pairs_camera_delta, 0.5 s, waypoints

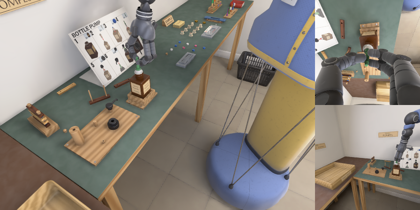R -80 -183 840, -16 78 60, 75 50 -44, 3, tips 0 -15 159, 15 9 159, -15 12 161. Base. Camera 651, -3 -72 -69

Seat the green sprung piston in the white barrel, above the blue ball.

position x=+0 y=+15 z=+15 grip=-3 thumb thumb_x=+0 thumb_y=+2 thumb_z=-1 index index_x=+0 index_y=+0 index_z=+0 middle middle_x=+0 middle_y=-2 middle_z=-1
